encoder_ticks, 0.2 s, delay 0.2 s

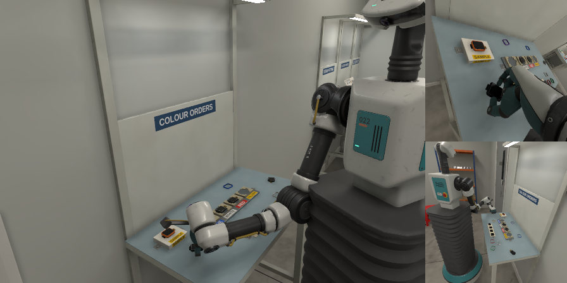R joints 19 -4 74 -40 -104 104, 432 -302 43, 0 0 -100, -32 -95 0, 20, tips 17 22 107, 17 69 108, 6 44 67, -10 40 60, -21 40 54. Torso joints 447. Base. Camera 675 447 694, -36 -87 -33, -92 40 -4
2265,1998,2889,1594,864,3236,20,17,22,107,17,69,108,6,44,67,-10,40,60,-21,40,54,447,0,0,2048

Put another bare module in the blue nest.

2064,2166,3159,1750,979,2964,5,17,28,105,18,61,105,6,44,63,-10,41,57,-21,40,51,447,0,0,2048
